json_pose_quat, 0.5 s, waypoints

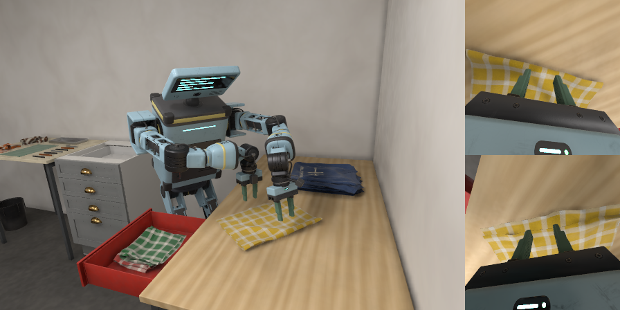R 424 104 890, 0 0 -100, -1 100 0, 42. L 668 109 904, 21 1 -98, 2 -100 0, 46. Base. Camera 1436 -532 1448, -84 46 -29, 49 87 -5
{"right": {"position": [0.424, 0.104, 0.890], "rotation": [0.002, -0.006, 1.000, -0.001], "gripper": 0.042}, "left": {"position": [0.668, 0.109, 0.904], "rotation": [0.002, -0.995, -0.010, -0.104], "gripper": 0.046}, "base": [0.000, 0.000, 0.000]}

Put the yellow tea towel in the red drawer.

{"right": {"position": [0.425, 0.108, 0.834], "rotation": [0.004, -0.007, 1.000, 0.003]}, "left": {"position": [0.673, 0.101, 0.838], "rotation": [0.001, -0.995, -0.006, -0.103]}, "base": [0.000, 0.000, 0.002]}
